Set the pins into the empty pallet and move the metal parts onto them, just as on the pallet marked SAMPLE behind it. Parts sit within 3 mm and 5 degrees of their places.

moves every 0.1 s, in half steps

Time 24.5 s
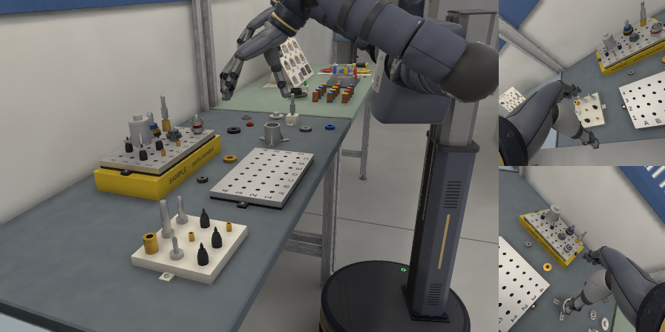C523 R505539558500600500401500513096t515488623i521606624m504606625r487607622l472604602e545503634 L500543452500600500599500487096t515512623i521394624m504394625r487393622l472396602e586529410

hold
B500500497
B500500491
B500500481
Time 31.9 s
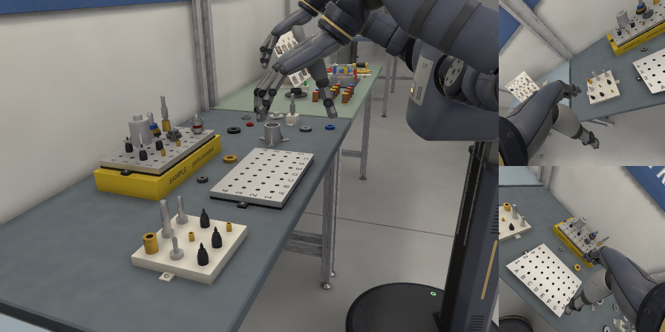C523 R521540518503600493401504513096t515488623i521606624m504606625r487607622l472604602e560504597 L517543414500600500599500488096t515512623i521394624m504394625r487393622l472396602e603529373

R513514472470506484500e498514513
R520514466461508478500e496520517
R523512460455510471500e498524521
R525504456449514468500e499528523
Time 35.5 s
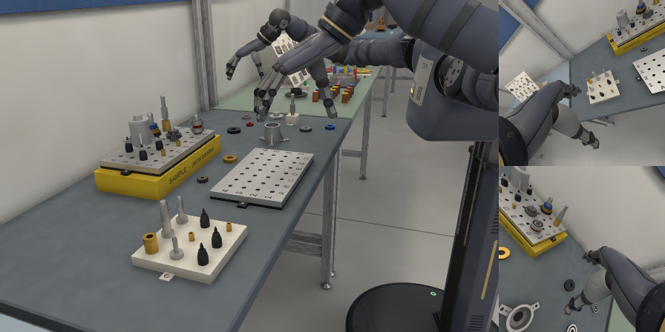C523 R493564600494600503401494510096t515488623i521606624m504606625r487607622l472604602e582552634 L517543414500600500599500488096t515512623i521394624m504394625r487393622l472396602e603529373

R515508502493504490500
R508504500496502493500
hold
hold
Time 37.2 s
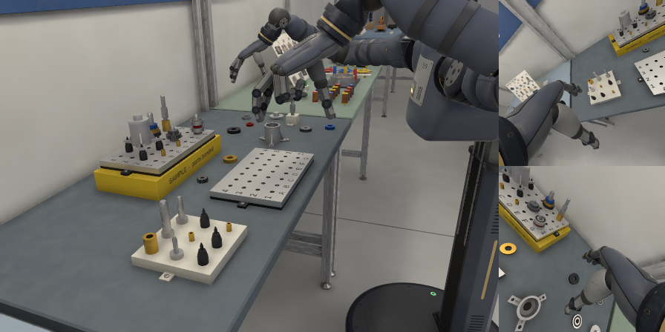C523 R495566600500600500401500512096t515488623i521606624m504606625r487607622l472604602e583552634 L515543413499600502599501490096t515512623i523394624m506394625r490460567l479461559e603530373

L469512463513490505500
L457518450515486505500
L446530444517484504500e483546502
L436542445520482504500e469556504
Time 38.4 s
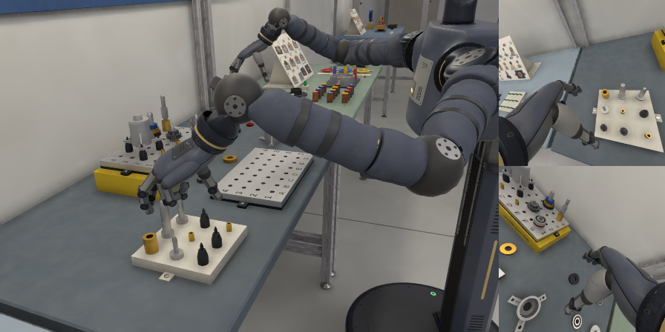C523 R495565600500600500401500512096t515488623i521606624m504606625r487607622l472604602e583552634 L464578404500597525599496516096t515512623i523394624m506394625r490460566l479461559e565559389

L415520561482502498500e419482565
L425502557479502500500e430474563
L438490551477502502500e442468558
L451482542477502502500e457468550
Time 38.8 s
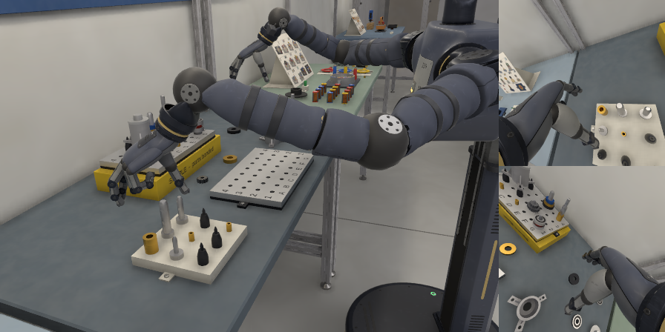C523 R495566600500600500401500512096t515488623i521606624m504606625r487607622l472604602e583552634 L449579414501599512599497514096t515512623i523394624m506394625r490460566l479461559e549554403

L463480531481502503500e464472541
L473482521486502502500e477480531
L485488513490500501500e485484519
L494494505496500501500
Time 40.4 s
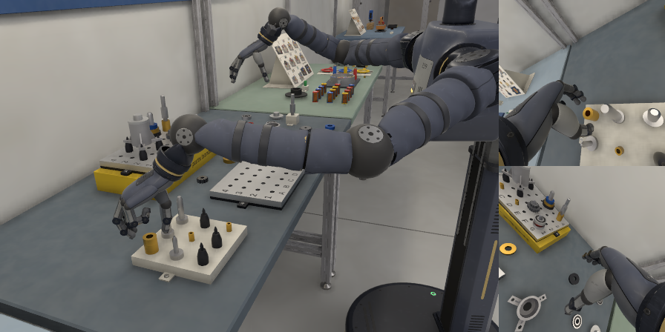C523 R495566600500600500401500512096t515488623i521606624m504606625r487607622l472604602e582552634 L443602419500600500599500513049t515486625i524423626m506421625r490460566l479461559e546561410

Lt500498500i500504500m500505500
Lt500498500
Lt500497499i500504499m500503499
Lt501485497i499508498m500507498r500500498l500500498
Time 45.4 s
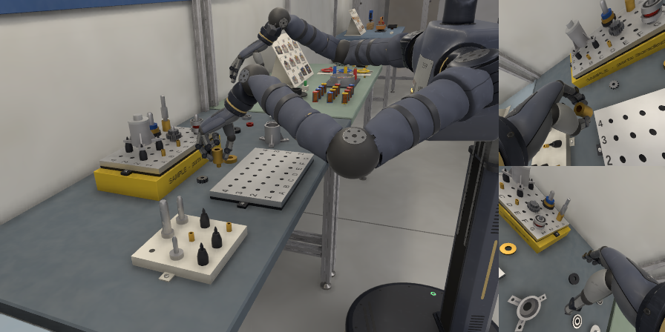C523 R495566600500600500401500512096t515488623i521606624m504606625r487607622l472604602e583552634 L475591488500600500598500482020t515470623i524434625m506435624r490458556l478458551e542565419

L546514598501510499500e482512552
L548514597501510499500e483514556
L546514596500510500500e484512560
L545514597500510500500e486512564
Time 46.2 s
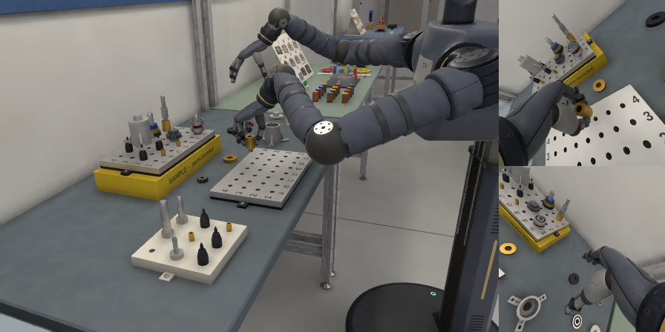C523 R495566600500600500401500512096t515488623i521606624m504606625r487607622l472604602e583552634 L496598532500600500594500467020t515470623i524434625m506435624r490458556l478458551e536570447

L541522584501510501500e503512565
L530524562500508500500e505512547
L517522533t502480493i498513496r500499499e504510526
L506514513
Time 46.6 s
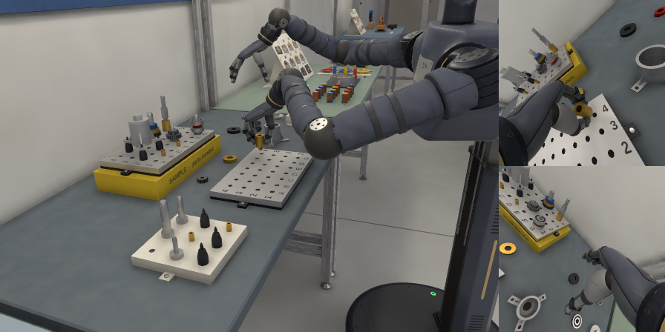C523 R495566601500600500401500512096t515488623i521606624m504606625r487607622l472604602e583552634 L502603546500600500593500462020t515470623i524434625m506435624r490458556l478458551e537572458

L503504503
hold
hold
L503504497503502503500
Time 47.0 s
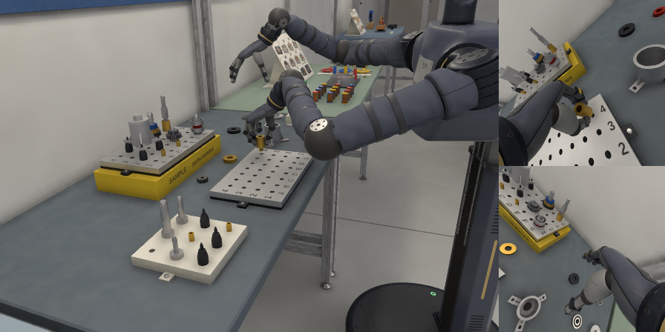C523 R495566600500600500401500512096t515488623i521606624m504606625r487607622l472604602e583552634 L502604546500600500593500462020t515470623i524435625m506435624r490457556l478458551e537573458

L504508496504502504500
L503510494503500503500
L503508497503500503500
L501510499
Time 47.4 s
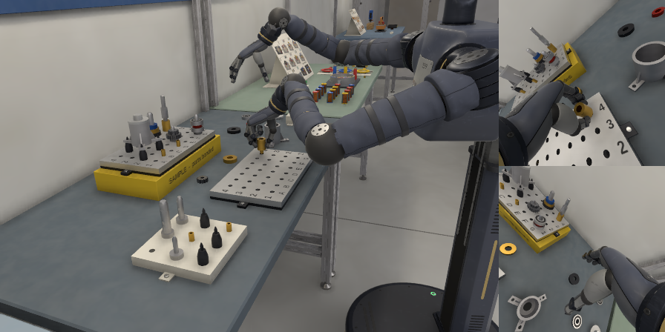C523 R495566600500600500401500512096t515488623i521606624m504606625r487607622l472604602e583552634 L503606546497600502592503462020t515470623i524435625m506435624r490457556l478458551e538575456

L500510500
hold
hold
hold
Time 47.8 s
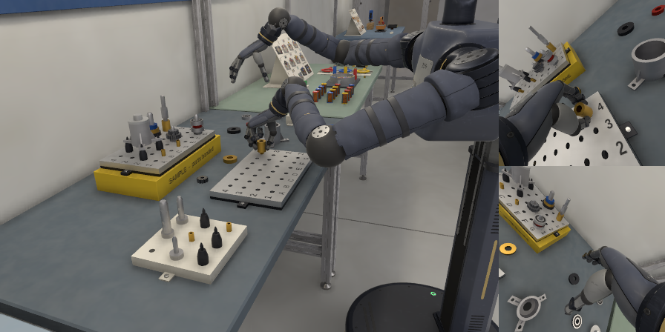C523 R495566600500600500401500512096t515488623i521606624m504606625r487607622l472604602e583552634 L503608546497600503592504462020t515470623i524435625m506435624r490457556l478458551e538576456

L500504500
L500512500t501485495i498510497m500507497
L500512500t500495499i499503499m500502499
L500506500t500501500i500499500m500499500
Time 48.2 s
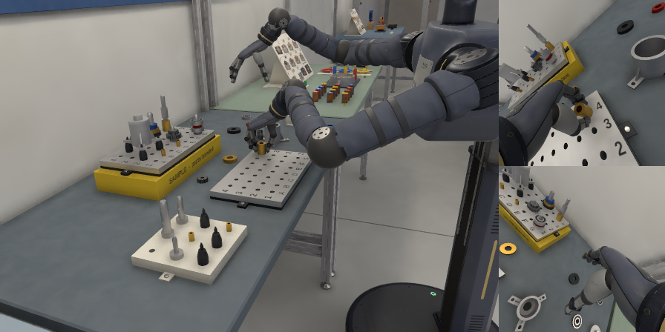C523 R495566600500600500401500512096t515488623i521606624m504606625r487607622l472604602e583552634 L503610546497600503592504462021t515471623i523434625m506435624r490457556l478458551e539577456

L501502499t500502500i500498500m500498500
Lt500503500i500497500m500497500
Lt500504500i500496500m500496500
Lt500505500i500495500m500494500r500502504l500502504
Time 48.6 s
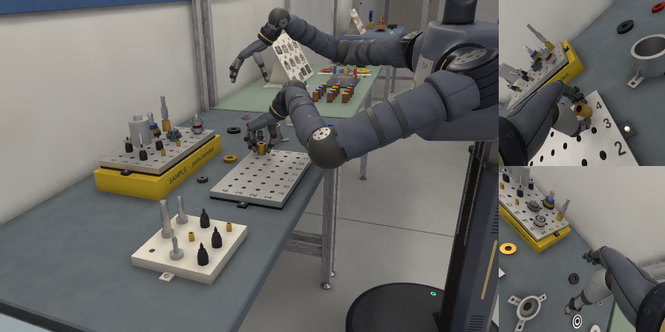C523 R495566600500600500401500512096t515488623i521606624m504606625r487607622l472604602e583552634 L503610546497600503592504462028t515474623i524431625m506432624r490457556l478458551e539577456

Lt500505501i500497500m500496501r500501504l500501503
L500494500r500502507l501502505
L500474500l500500503
L498454491t500498500r500501506l501501505
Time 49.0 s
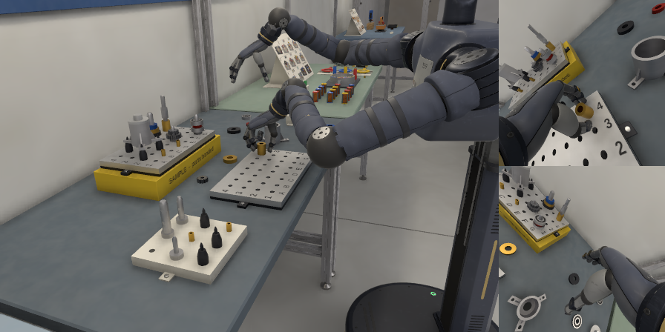C523 R495566600500600500401500512096t515488623i521606624m504606625r487607622l472604602e583552634 L503608546497600503592504462037t515479624i524428625m506427625r490460563l478460556e538576456

L492448464500504500500t501491499i500503500m500503499r500500503l501501503
L488454436499508499500t500499500i500499500m501500500r500500502l501501503e490474439
L480470413499512499500t501491498i500504499m500505499r500500499l501500500
L476488400500512500500t500503500i500501500m500501500r500500501l500500501
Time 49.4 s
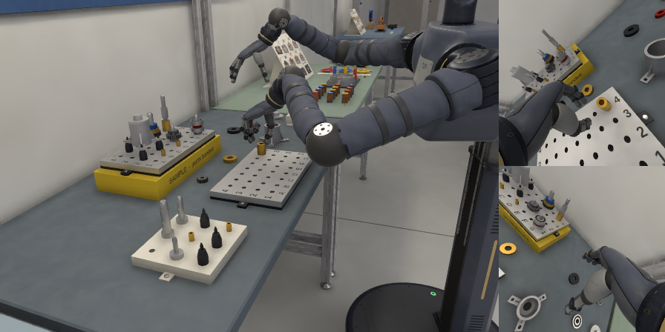C523 R495566600500600500401500512096t515488623i521606624m504606625r487607622l472604602e583552634 L500598533497600502590503457030t515474624i524429625m506429625r490460566l479461559e537571444

L478496396500512500500
L479498397499512499500r500500501
L478498398499512499500m500499501
L478498398499514499500e534482410
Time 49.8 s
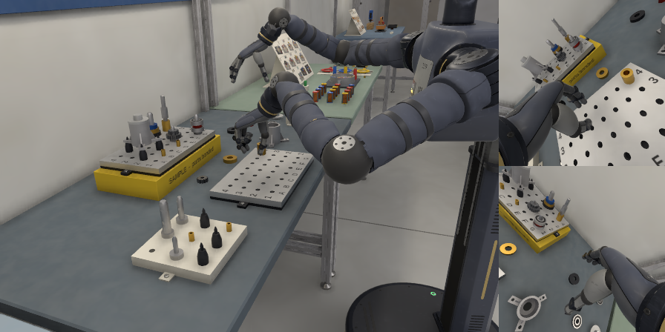C523 R495566600500600500401500512096t515488623i521606624m504606625r487607622l472604602e582552634 L496598513498600502586503450031t515476624i524430625m506430625r490460566l479461560e543571422

L477498397499514499500
L477496397499512499500
L477498397500512497500
L477496397501512499500
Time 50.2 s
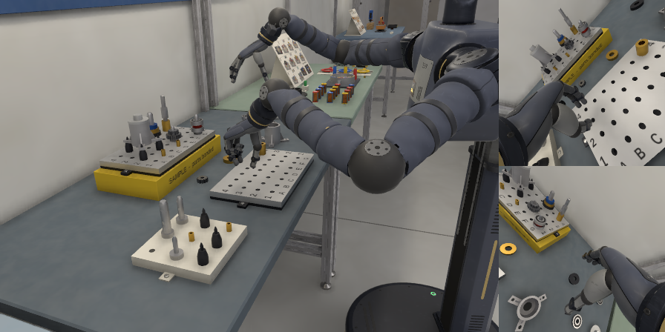C523 R495566600500600500401500512096t515488623i521606624m504606625r487607622l472604602e583552634 L490597487499600502580502440032t515477624i524430625m506429626r490460566l479461560e552566405

L479498397500512500500
L479498397499512499500
L477498397499512499500
L477498397500512500500
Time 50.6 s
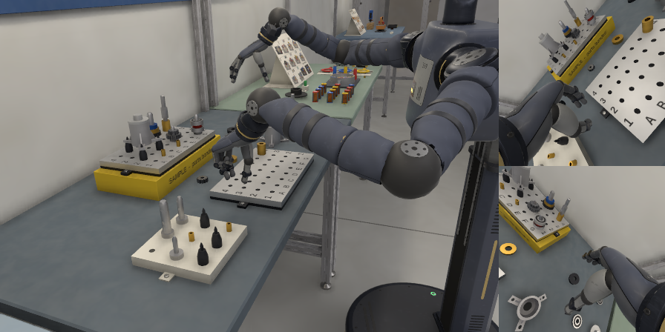C523 R495566600500600500401500512096t515488623i521606624m504606625r487607622l472604602e583552634 L486597467499600501575501434032t515477624i524430625m506429626r490460566l479461560e561563394

L478498398500512500500
L477496397497512500500e522482477
L477498397497512500500e515482484
L478500398499512499500
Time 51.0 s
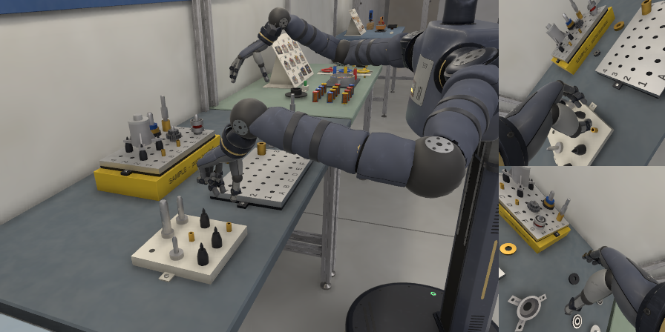C523 R495565600500600500401500512096t515488623i521606624m504606625r487607622l472604602e583552634 L481596441500600501568501426032t515477624i524430625m506429626r490460566l479461560e566559389

L479504403499512499500
L481510414499512501500
L487516441499508501500
L493518469
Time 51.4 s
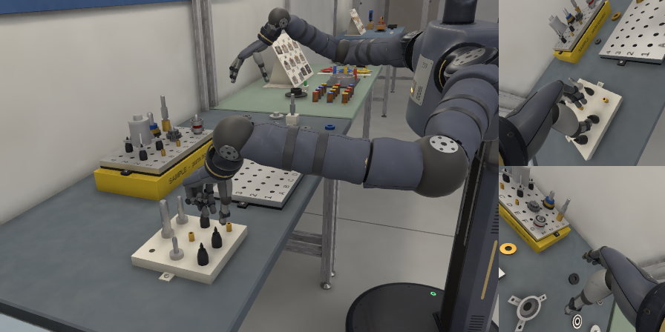C523 R495566600500600500401500512096t515488623i521606624m504606625r487607622l472604602e583552634 L477598423500600501562501421032t515477624i524430625m506430626r490460566l479461560e566559388

L498510489
hold
hold
L499514501
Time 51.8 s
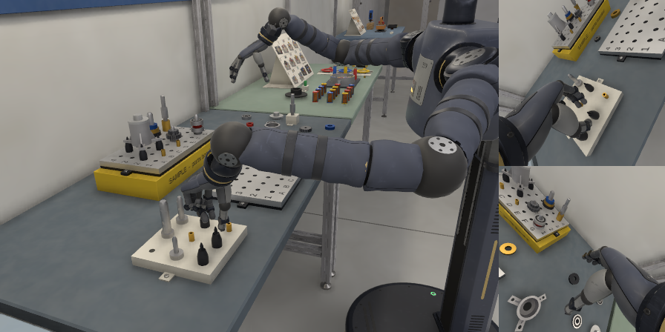C523 R495566600500600500401500512096t515488623i521606624m504606625r487607622l472604602e583552634 L476599421500600500561500421032t515477624i524430625m506430626r490460566l479461560e566560389

L497532503
L499546501
L500550500t500497500i500503500m500504499
L500538500i500501500m500503499r500500499l500500499
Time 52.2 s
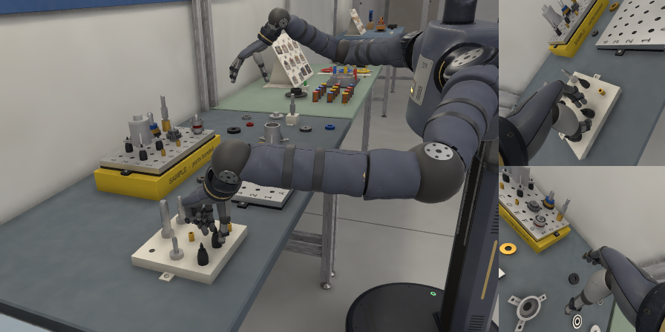C523 R495566600500600500401500512096t515488623i521606624m504606625r487607622l472604602e583552634 L476608422500600500561500421031t515476624i524431625m506430625r490460566l479461560e566563390

L500522500t501489498i499505499m500506498r500500497l500500498
L501510501t500499500i500501500m500501500r500500499l501500500
L501504501t500491498i500505499m500504499r500500499l501500499
L500500500t501484495i499508498m500507498r500500497l501500498
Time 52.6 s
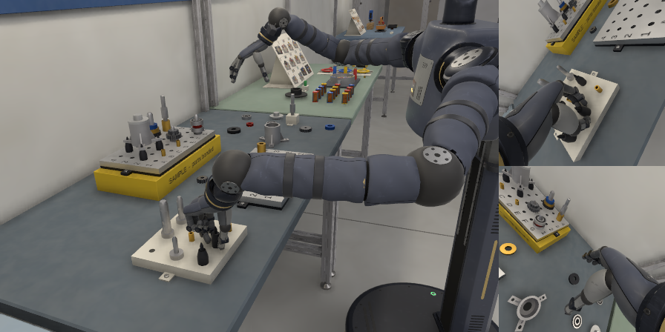C523 R495566600500600500401500512096t515488623i521606624m504606625r487607622l472604602e583552634 L476612422500600500561500421021t516470623i523434625m506435624r490460565l479461559e566564390

Lt501483495i499509498m500508497
Lt502483495i499508498m500507498r500500497l501500497
Lt502483494i499509497r500500497
Lt502481493i499512497m500508497l500500498
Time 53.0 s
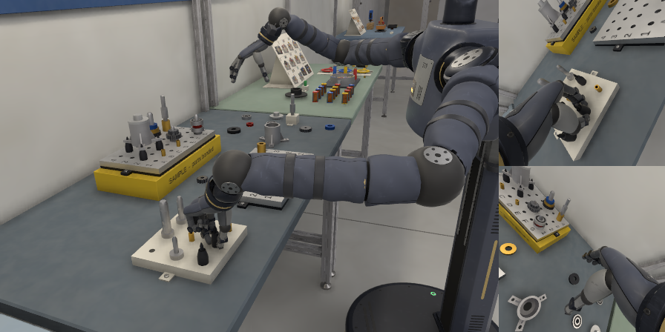C523 R495565600500600500401500512096t515488623i521606624m504606625r487607622l472604602e583552634 L476612421500600500562500421014t516467623i523437624m506439624r490460561l479461555e566564390

Lt502480493m499509497r500499497l500500498
Ll500500498
Lr500499497l500499498
L499498501t502479492m500507497
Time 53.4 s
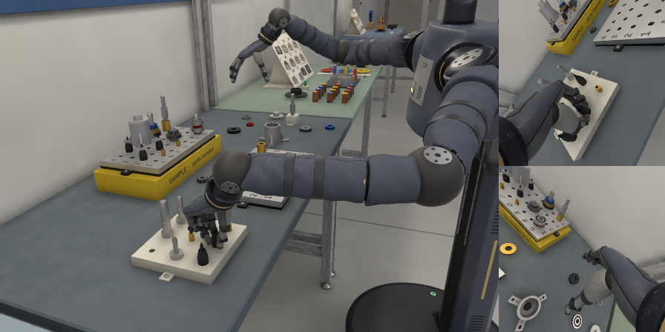C523 R495565600500600500401500512096t515488623i521606624m504606625r487607622l472604602e583552634 L476612421500600500562500421013t516467623i524437625m505440624r490459558l479461553e566564390

L499488501
L500476503r500499499l500499499
L503462506
L505454512
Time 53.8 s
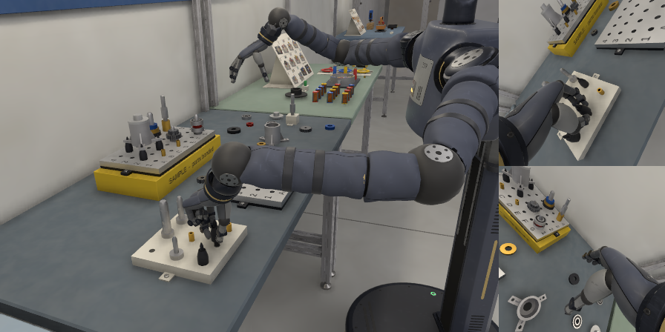C523 R495566600500600500401500512096t515488623i521606624m504606625r487607622l472604602e583552634 L476607422500600500561500421013t516466623i524437625m505440624r490458556l478459552e566563389

L515456538i497512496r499499499l500499499e502478490
L525462566e505484490
L533476587e504498496
L535488592e499502501
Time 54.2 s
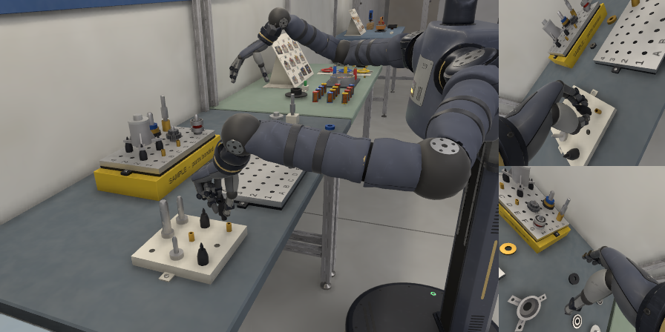C523 R495565600500600500401500512096t515488623i521606624m504606625r487607622l472604602e583552634 L481599435500600500561500421013t516466623i523437625m505440624r490457556l478458551e567560388

L535494595e494504505
L535496595e488506511
L535498595501502499500e484508515
L536498597
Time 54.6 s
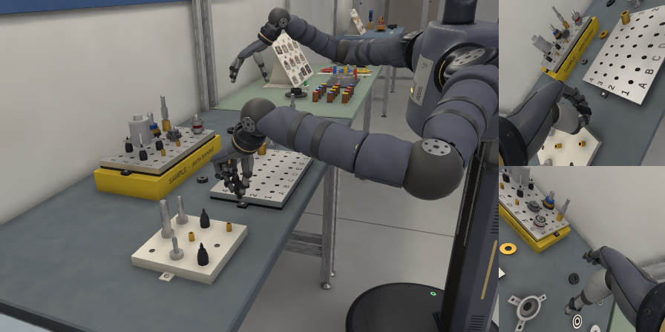C523 R495565600500600500401500512096t515488623i521606624m504606625r487607622l472604602e583552634 L489598456500600500561500421013t516466623i523437625m505440624r490457556l478458551e565561390

L535498595
L534502594
L531514585
L528526572
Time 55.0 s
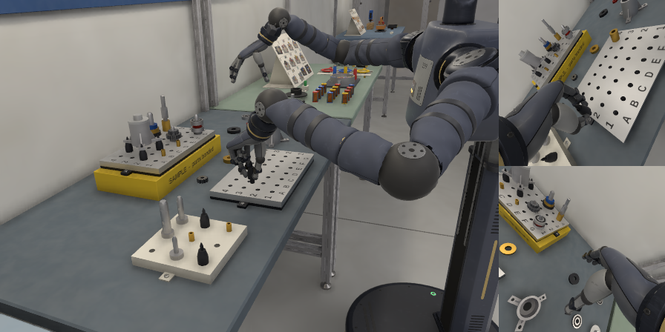C523 R495566600500600500401500512096t515488623i521606624m504606625r487607622l472604602e583552634 L496600477500600500561500421013t516466623i523437625m505440624r490457556l478458551e559565396

L519530545
L508526517
L503516503
hold
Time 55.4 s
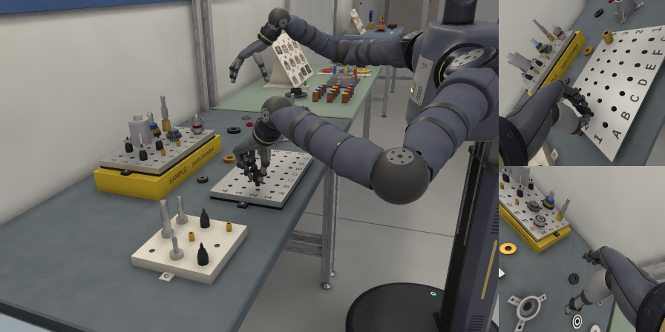C523 R495566600500600500401500512096t515488623i521606624m504606625r487607622l472604602e583552634 L498605483500600500561500421013t516466623i523437625m505440624r490457556l478458551e558568399

hold
hold
L501504499503500503500
L502508496508500506500t501480492i498513495r500499500
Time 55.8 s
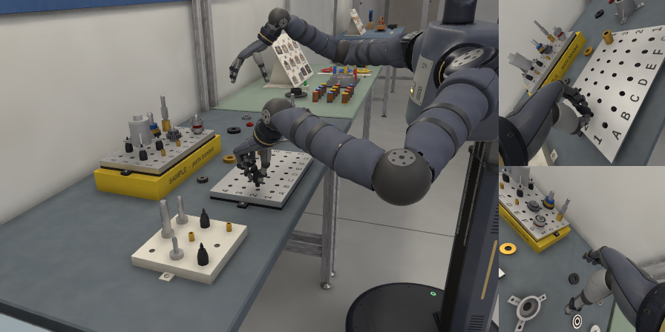C523 R495566600500600500401500512096t515488623i521606624m504606625r487607622l472604602e583552634 L498606483499600501561501421013t516466623i523437625m505440624r490457556l478458551e558568398

L503510494508500506500
L503510494
L500512497501500501500
L500512500
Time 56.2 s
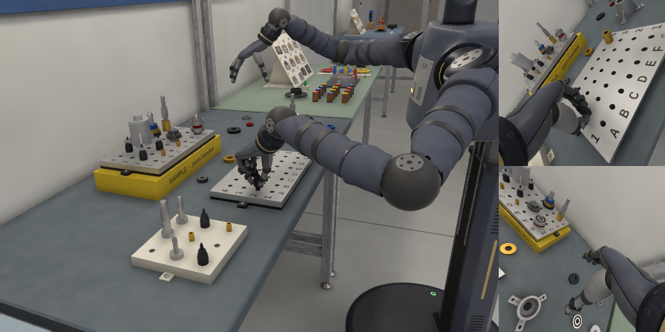C523 R495566600500600500401500512096t515488623i521606624m504606625r487607622l472604602e583552634 L499608482496600505561506421013t515466623i523437625m505440624r490457556l478458551e561570396

L500506500
hold
hold
hold
L500506500
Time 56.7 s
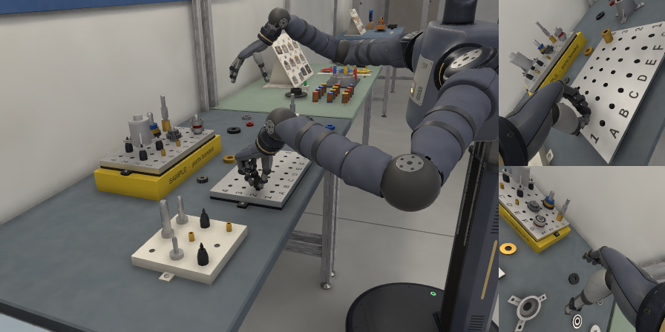C523 R495566600500600500401500512096t515488623i521606624m504606625r487607622l472604602e583552634 L499609482496600505561506421013t515466623i523437625m505440624r490457556l478458551e561570396

L500514500t501485495i499510497m500505498
L500514500t500495498i500503499m500502499
L500508500t500501500i500499500m500499500
Lt500502500i499498500m500498500
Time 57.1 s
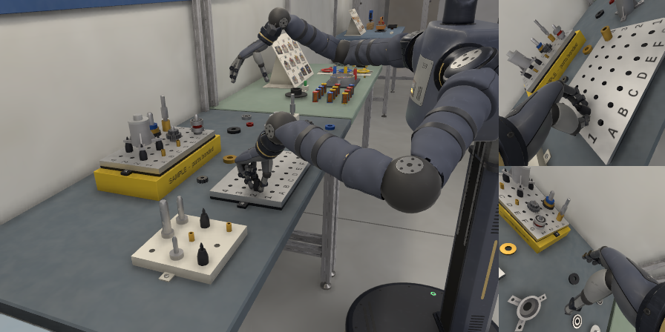C523 R495565600500600500401500512096t515488623i521606624m504606625r487607622l472604602e583552634 L498611482496600505561506421016t515468623i524435625m505439624r490457556l478458551e562571396

Lt500503500i499497500m500497500
Lt500504500i500496500m500496500
Lt500508501i500495500m500494501r500502504l501502504
L500498500t500509502i500498500m501495501r500501503l500501503
